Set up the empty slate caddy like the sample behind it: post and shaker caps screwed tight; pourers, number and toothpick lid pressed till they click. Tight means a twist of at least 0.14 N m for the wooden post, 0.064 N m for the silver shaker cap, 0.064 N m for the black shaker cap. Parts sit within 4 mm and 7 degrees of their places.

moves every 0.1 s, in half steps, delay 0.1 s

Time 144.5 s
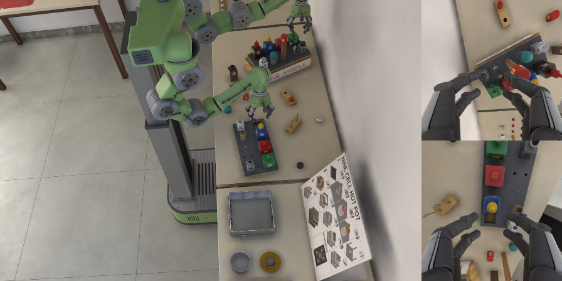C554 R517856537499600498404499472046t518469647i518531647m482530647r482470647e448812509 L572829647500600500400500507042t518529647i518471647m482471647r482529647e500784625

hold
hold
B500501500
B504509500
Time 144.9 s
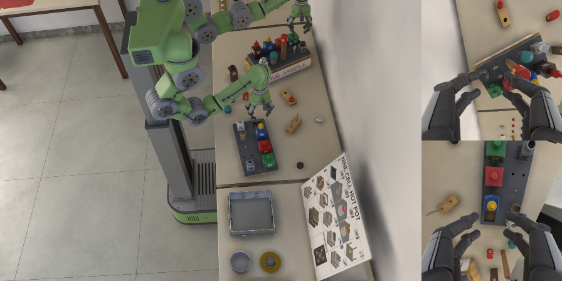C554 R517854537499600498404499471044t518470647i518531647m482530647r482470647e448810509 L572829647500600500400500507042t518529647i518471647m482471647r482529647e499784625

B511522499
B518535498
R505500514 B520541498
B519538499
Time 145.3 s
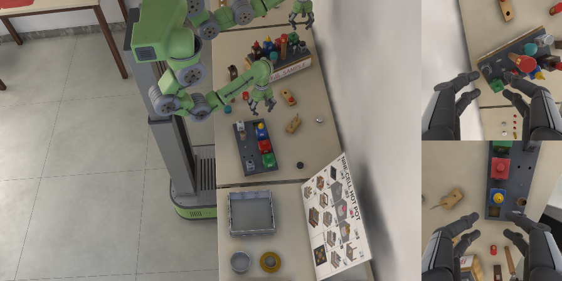C554 R521854546499600499404499472044t518470647i518531647m482530647r482470647e452810517 L576828655500600501400500507042t518529647i518471647m482471647r482529647e504784633

B513527500
B506512500
hold
hold
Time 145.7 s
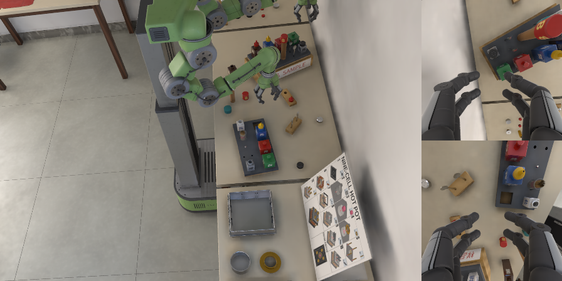C554 R527854560499600497404498472044t518470647i518530647m482530647r482470647e457810530 L582831670500600499400500507042t518529647i518471647m482471647r482529647e509784645

hold
hold
hold
hold
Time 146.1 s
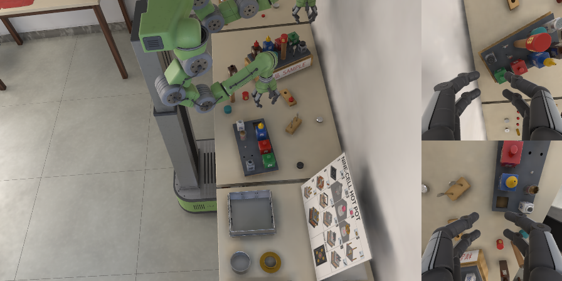C554 R525854555499600499404499472044t518470647i518530647m482530647r482470647e457810529 L580828664500600501400500508042t518529647i518471647m482471647r482529647e509784644

hold
hold
hold
hold
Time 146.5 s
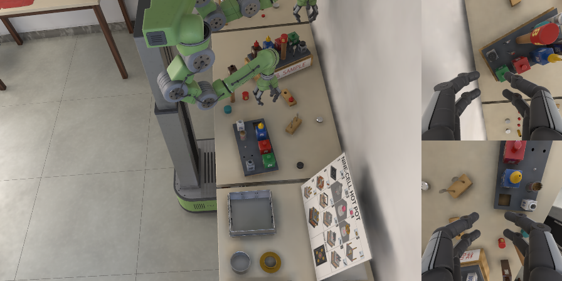C554 R526854557499600498404499472044t518470647i518530647m482530647r482470647e457810529 L581829667500600500400500507042t518529647i518471647m482471647r482529647e509784644

R500510498e504510502 L498508498e504508502
R502526502e504526502 L502526502e504524502
R500540502e502540500 L502544504e502540500
R498550502e500548500 L500552502e500548500
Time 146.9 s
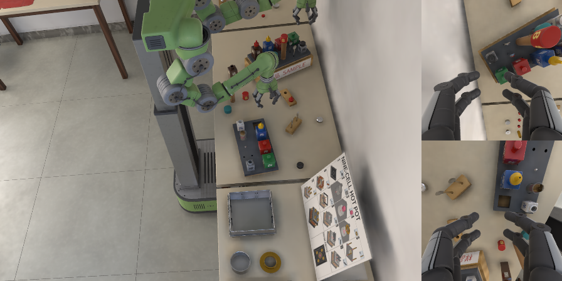C554 R526859557499600498404499472044t518470647i518530647m482530647r482470647e458815529 L581835666500600500400500508042t518529647i518471647m482471647r482529647e509789644

R498554500e500552500 L496554500e500552500
R496548498e502548500 L494546496e500550500
R496542498e502544500 L496540496e502544500
R498532498e504538502 L498530498e504536500
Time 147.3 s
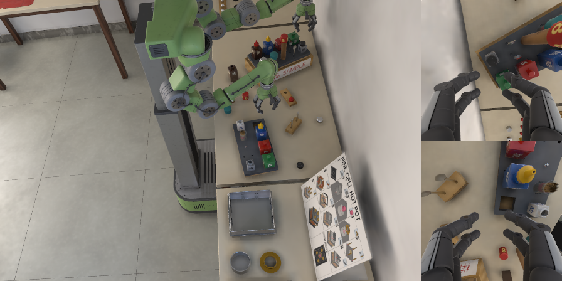C554 R526870557499600498404499472044t518470647i518530647m482530647r482470647e457826529 L581845666500600500400500507042t518529647i518471647m482471647r482529647e509800644

R500518498e504524502 L498516500e504524500
hold
R498500500
hold
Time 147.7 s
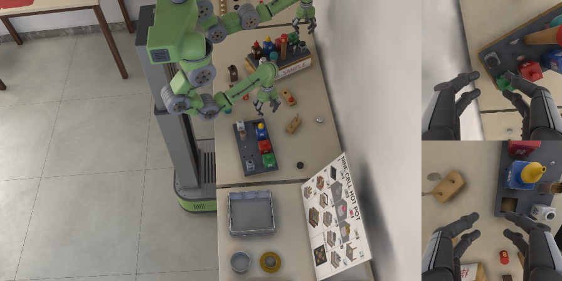C554 R526872557499600498404499472044t518470647i518530647m482530647r482470647e458829529 L581848666500600500400500507042t518529647i518471647m482471647r482529647e509803644

hold
R508498498500498500500
R524496499
R546492502500494500500
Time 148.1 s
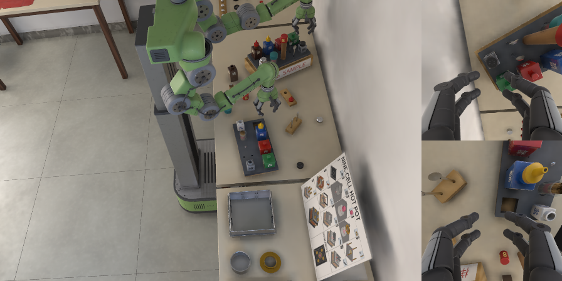C554 R528872557499600498404498471044t518470647i518530647m482530647r482470647e458829529 L581848666500600500400500507042t518529647i518471647m482471647r482529647e509803644

R562492503500492500500
R580488504502490498500
R592486504502490498500
R598484505500488498500
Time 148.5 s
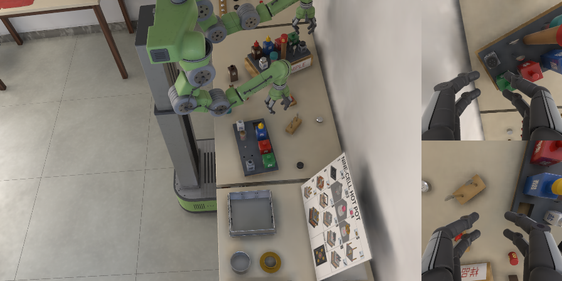C554 R545870558499600499406498465044t518470647i518530647m482530647r482470647e475826535 L581848666500600500400500507042t518529647i518471647m482471647r482529647e509803644

R600486505500488498500
R600490507502488496500
R598498505502488496500
R592514504502488498500
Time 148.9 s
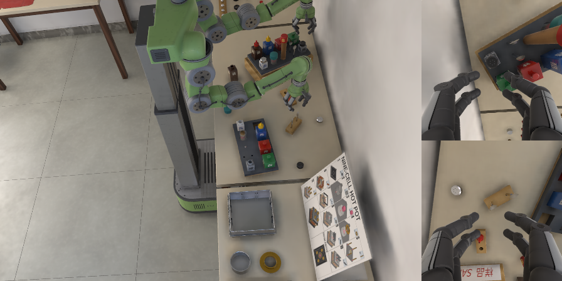C554 R564868559499600499410499457044t518470647i518530647m482530647r482470647e490822538 L581848666500600500400500507042t518529647i518471647m482471647r482529647e509803644

R588530504502488498500
R576552504502490496500
R564568503502492496500
R550570502500494496500
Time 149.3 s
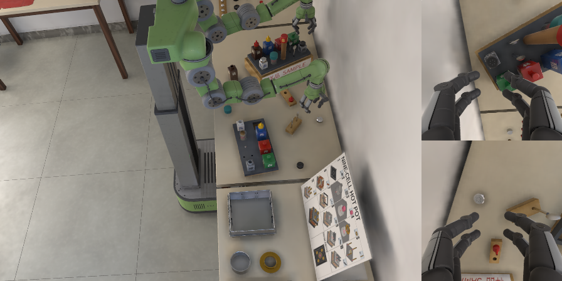C554 R582876560498600500413498450044t518470647i518530647m482530647r482470647e507819541 L581848666500600500400500507042t518529647i518471647m482471647r482529647e509803644

R536558502500496496500
R520542501
R508526500
R502516500
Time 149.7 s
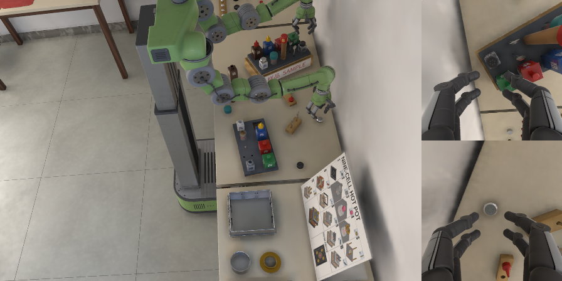C554 R590888560499600499415499448044t518470647i518530647m482530647r482470647e515819543 L581848666500600500400500507042t518529647i518471647m482471647r482529647e509803644

R498512500
R496510498
R498506498
R498502498
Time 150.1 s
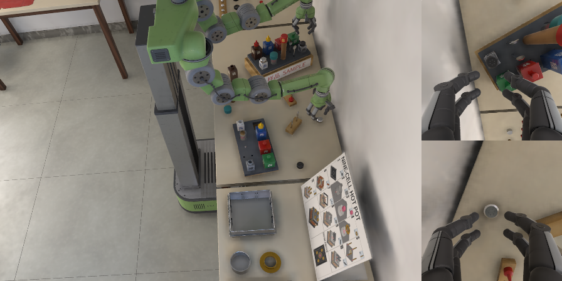C554 R590890560500600500415500448044t518470647i518530647m482530647r482470647e515820543 L581848666500600500400500507042t518529647i518471647m482471647r482529647e509803644

hold
hold
hold
hold
R498514500502498498500
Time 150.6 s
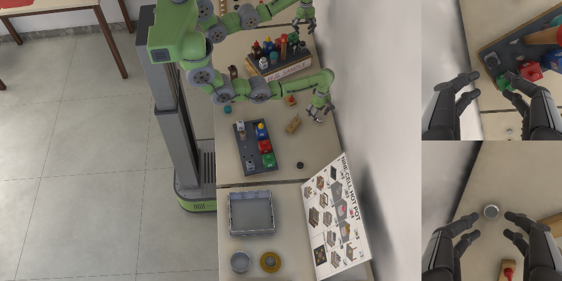C554 R590890560500600500415500448044t518470647i518530647m482530647r482470647e515820543 L581848666500600500400500507042t518529647i518471647m482471647r482529647e509803644

R498530500
R498530500
R498518500
hold
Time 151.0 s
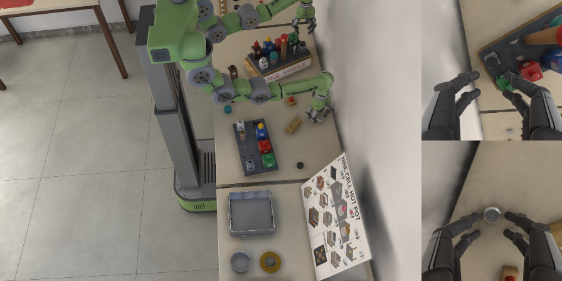C554 R590896560500600500415501447044t518470647i518530647m482530647r482470647e515822543 L581848666500600500400500507042t518529647i518471647m482471647r482529647e509803644

R498500498
hold
hold
Rt500503500i500497500m500497500r500503500 L498482498
Rt500509500i500492500m500491500r500508500 L498464498
